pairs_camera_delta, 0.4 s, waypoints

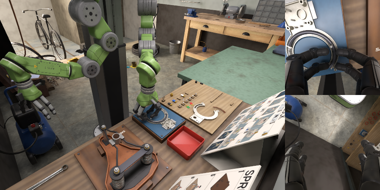R -508 81 774, -1 81 58, 96 17 -22, 126, tips 18 -74 147, 18 74 147, -18 74 147, -18 -74 147. L 22 104 761, 0 82 57, -88 27 -39, 13, tips 18 14 130, 18 -15 131, -18 -14 131, -18 14 131. Base. Camera 1365, 1 -82 -58

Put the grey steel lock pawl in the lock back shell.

R: position x=+0 y=+0 z=+0 | L: position x=+60 y=-48 z=+40 rotation rx=-1.8 ry=-21.0 rz=-17.3 grip=+1 thumb thumb_x=+0 thumb_y=+0 thumb_z=+0 index index_x=+0 index_y=+0 index_z=+0 middle middle_x=+0 middle_y=+0 middle_z=-1 ring ring_x=+0 ring_y=+0 ring_z=+0 | base forward=+0 left=+0 turn_left=+0.0
